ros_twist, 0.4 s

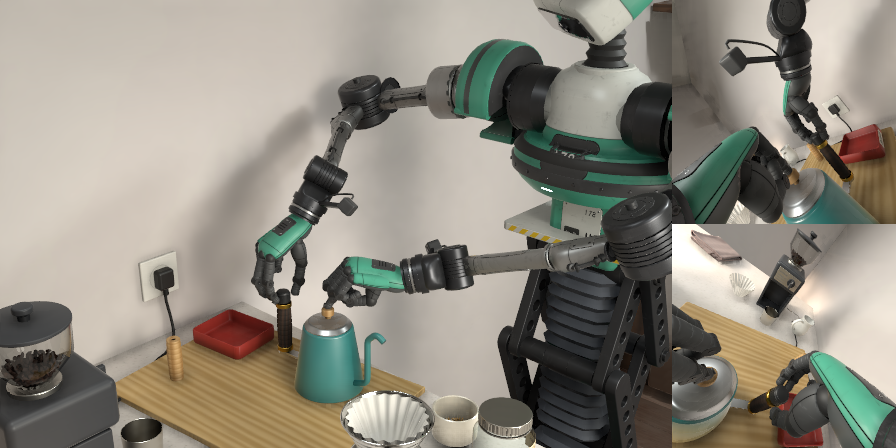R 452 -331 162, 0 2 -100, 98 -19 -1, 29, tips 15 25 125, 24 69 126, 6 69 125, -10 40 66, -22 39 60. L 439 -219 172, 44 -48 -76, -51 56 -65, 0, tips 21 -44 80, 17 -51 125, 6 -44 75, -10 -40 66, -22 -39 60. Base. Camera 1292 697 811, -64 -68 -37, -72 69 -1

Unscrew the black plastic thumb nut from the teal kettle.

right_twist: {linear: {x: 0.001, y: -0.001, z: 0.000}, angular: {x: -0.02, y: 0.01, z: -1.71}}
right_gripper: {position: 0.029}
right_thumb: {thumb_x: 0.000, thumb_y: 0.000, thumb_z: 0.000}
right_index: {index_x: 0.000, index_y: 0.000, index_z: 0.000}
right_middle: {middle_x: 0.000, middle_y: 0.000, middle_z: 0.000}
right_ring: {ring_x: 0.000, ring_y: 0.000, ring_z: 0.000}
right_little: {little_x: 0.000, little_y: 0.000, little_z: 0.000}
left_twist: {linear: {x: 0.000, y: 0.000, z: 0.000}, angular: {x: 0.00, y: 0.00, z: 0.00}}
left_gripper: {position: 0.000}
left_thumb: {thumb_x: 0.000, thumb_y: 0.000, thumb_z: 0.000}
left_index: {index_x: 0.000, index_y: 0.004, index_z: 0.000}
left_middle: {middle_x: 0.000, middle_y: 0.000, middle_z: 0.000}
left_ring: {ring_x: 0.000, ring_y: 0.000, ring_z: 0.000}
left_little: {little_x: 0.000, little_y: 0.000, little_z: 0.000}
cmd_vel: {linear: {x: 0.000, y: 0.000}, angular: {z: 0.000}}
